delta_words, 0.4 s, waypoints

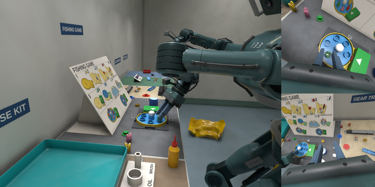R 107 131 1043, -72 68 -13, -18 0 98, 35. L 89 326 738, -58 80 -11, -20 0 98, 26. Base. Camera 374, 0 30 95, 100 -1 0

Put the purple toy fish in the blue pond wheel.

R right 0 L left 40 up 52 near 43 cw 8 tipleft 3 B500500500
